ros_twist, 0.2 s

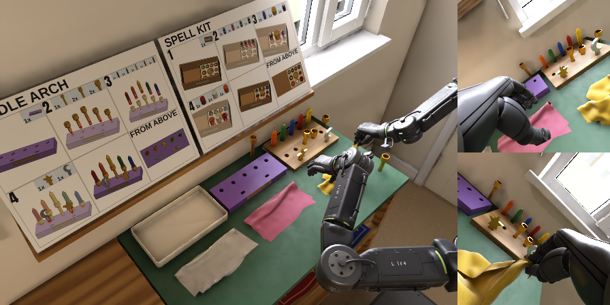R 548 -78 139, 23 2 -97, 97 1 23, 0, tips 12 38 104, 18 43 106, 3 41 107, -11 38 102, -24 40 92. L 514 164 180, 4 -16 -99, -100 0 -4, 43, tips 12 -12 105, 18 -67 105, 3 -67 105, -10 -68 102, -24 -69 92. Base. Camera 120 905 1091, 53 -45 -72, -65 -76 0

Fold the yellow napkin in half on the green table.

right_twist: {linear: {x: -0.002, y: -0.043, z: -0.048}, angular: {x: -0.02, y: 0.10, z: -0.03}}
right_gripper: {position: 0.000}
right_thumb: {thumb_x: 0.000, thumb_y: 0.000, thumb_z: 0.000}
right_index: {index_x: 0.000, index_y: 0.000, index_z: 0.000}
right_middle: {middle_x: 0.000, middle_y: 0.000, middle_z: 0.000}
right_ring: {ring_x: 0.000, ring_y: 0.000, ring_z: 0.000}
right_little: {little_x: 0.000, little_y: 0.000, little_z: 0.000}
left_twist: {linear: {x: -0.010, y: -0.060, z: -0.043}, angular: {x: 0.25, y: 0.06, z: 0.00}}
left_gripper: {position: 0.044}
left_thumb: {thumb_x: 0.000, thumb_y: 0.000, thumb_z: 0.000}
left_index: {index_x: 0.000, index_y: -0.006, index_z: 0.000}
left_middle: {middle_x: 0.000, middle_y: 0.000, middle_z: 0.000}
left_ring: {ring_x: 0.000, ring_y: 0.000, ring_z: 0.000}
left_little: {little_x: 0.000, little_y: -0.006, little_z: 0.000}
cmd_vel: {linear: {x: 0.000, y: 0.000}, angular: {z: 0.00}}
